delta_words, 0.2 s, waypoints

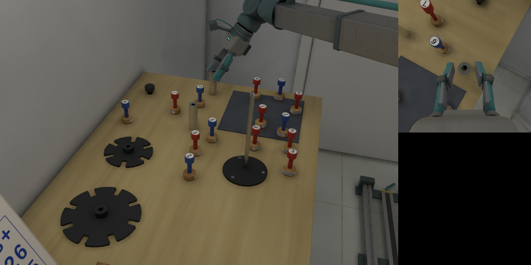R 57 591 1143, -53 84 -14, -25 0 97, 42. Base. Camera 664, 1 58 81, 100 -1 0

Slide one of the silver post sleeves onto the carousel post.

R down 4 tipaway 0 close 28
